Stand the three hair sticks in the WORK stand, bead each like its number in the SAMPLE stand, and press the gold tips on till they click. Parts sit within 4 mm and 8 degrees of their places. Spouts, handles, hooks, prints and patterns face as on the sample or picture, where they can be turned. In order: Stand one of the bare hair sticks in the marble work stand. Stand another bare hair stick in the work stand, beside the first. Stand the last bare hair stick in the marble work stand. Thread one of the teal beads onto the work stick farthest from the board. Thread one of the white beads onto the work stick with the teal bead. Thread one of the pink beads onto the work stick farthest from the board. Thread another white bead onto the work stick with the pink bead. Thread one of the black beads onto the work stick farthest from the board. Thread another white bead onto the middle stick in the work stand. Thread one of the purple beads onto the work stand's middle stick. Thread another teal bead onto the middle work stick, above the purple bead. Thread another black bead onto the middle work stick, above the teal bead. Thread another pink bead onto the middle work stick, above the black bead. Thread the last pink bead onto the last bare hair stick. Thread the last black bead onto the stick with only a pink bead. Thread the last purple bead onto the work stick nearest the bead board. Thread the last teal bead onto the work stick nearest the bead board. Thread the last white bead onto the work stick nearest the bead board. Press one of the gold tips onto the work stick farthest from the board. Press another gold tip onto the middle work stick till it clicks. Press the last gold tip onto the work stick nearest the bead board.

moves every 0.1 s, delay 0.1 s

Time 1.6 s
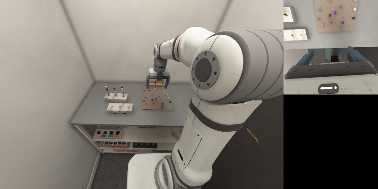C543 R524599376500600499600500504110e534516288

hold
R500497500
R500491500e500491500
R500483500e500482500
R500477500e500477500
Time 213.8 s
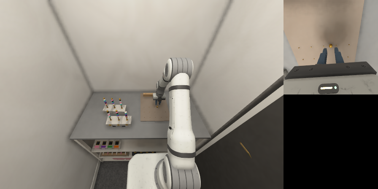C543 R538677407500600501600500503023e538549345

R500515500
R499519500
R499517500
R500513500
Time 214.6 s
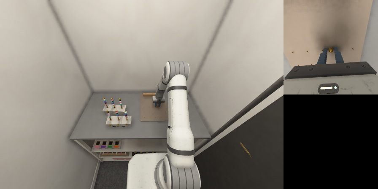C543 R538686407500600501600500503023e538554349

R500499500500500500477
hold
hold
hold
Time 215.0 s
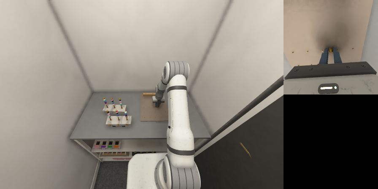C543 R538686407500600501600500503012e538554349

hold
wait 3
R500488499
R499476499
R494469496
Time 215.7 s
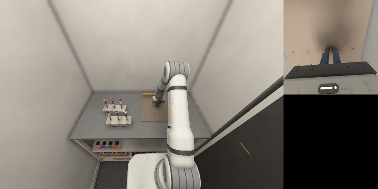C543 R538683407500600501600500503012e538551347

R486469491
R473472484
R463474478
R458476474
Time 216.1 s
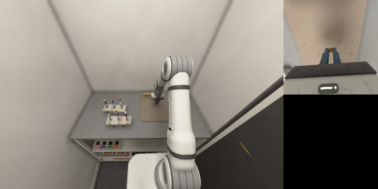C543 R529671402500600501600500503012e532542338

R457476474
R457476474499500500500
R457476475
R457477475
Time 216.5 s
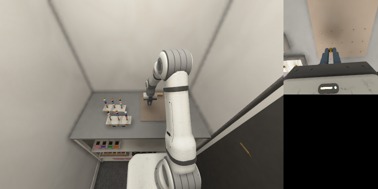C543 R511660391500600501600499503012e524534327

R457477474
R457477474
R458476474
R458477475
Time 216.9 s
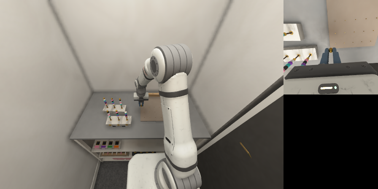C543 R493650380501600501600499503012e517528315

R457477475
R457478475
R460480476
R469489481
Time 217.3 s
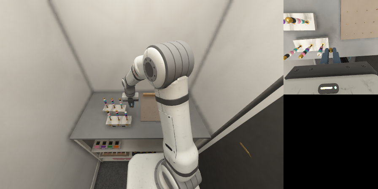C543 R475641369501600501600499503012e513524306

R479498488
R489501495
hold
hold
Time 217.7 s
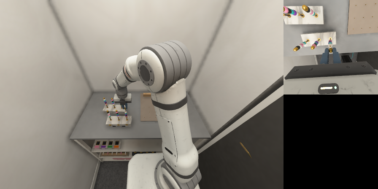C543 R468639365500600500600500503012e511525305

R501500500
R500501500
R500506500
R500511500501500500500
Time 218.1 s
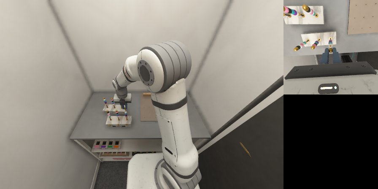C543 R468640365500600500600500503012e511525305

R500512500
R499510499
R500507499
R500505500
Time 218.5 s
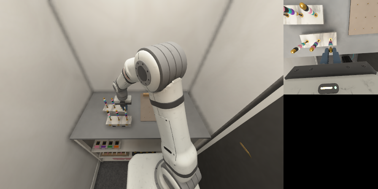C543 R467644364500600501600500503012e509526307

hold
R500501500
hold
hold
R500503500
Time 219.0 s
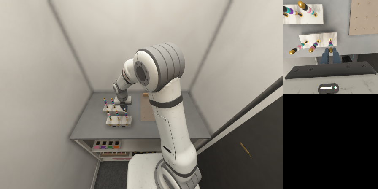C543 R467645365500600501600500503012e509526307

R500505500
R500507500
R500508500
R500510500
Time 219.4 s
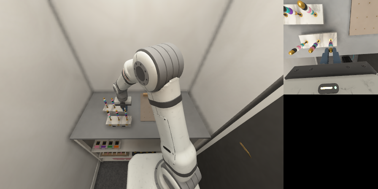C543 R467647365500600501600500503012e508527308

R500510500
hold
R501508500
hold
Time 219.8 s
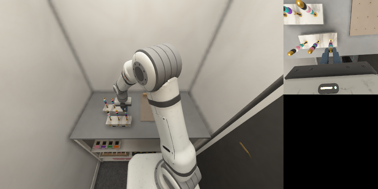C543 R467648365500600501600500503012e508527309

hold
R500501499
R500495499
R500494500
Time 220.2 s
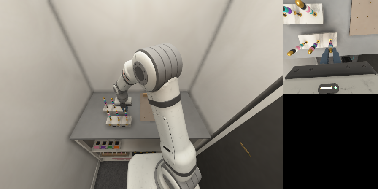C543 R468647364500600501600500503012e509527308

hold
hold
hold
hold
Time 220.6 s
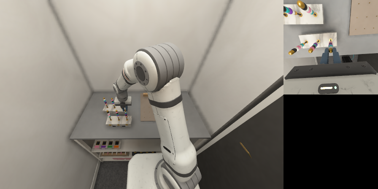C543 R468646365500600501600500503012e509526308

R499501499500500501509
R498503498
R499504499500500500509
R500504499500500500515
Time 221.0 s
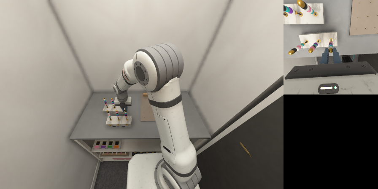C543 R467647364500600501600500503013e508527308

hold
hold
R500500500
hold
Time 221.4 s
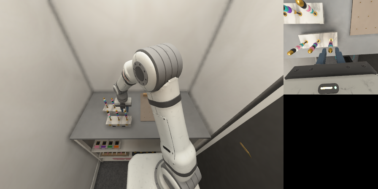C543 R467648364500600501600500503028e508527308

hold
R500488500
R498476498500500500540
R491468494500500500540
R482467489500500500540
